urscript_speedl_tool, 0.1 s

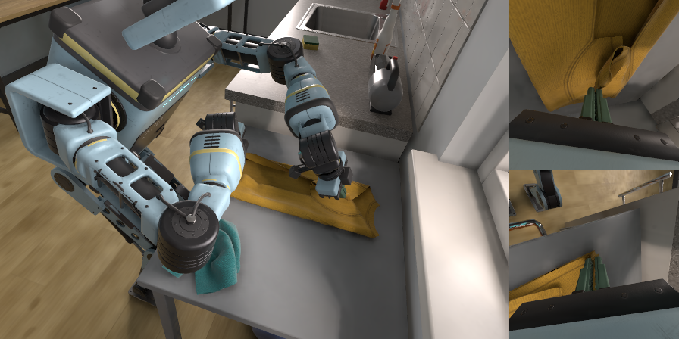R -6 607 737, 17 82 54, 26 -57 78, 6. L 278 591 580, 50 84 21, 28 -39 88, 2. Base. Camera 1437, 5 67 74, 100 -8 0

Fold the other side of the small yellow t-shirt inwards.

speedl(in_tool([0.000, -0.006, -0.002, 0.00, 0.00, 0.00]), a=5) # right
rq_move(239) # right
speedl(in_tool([0.001, -0.017, -0.003, 0.00, 0.00, 0.00]), a=5) # left
rq_move(255) # left
set_base([0.000, 0.000, 0.00])
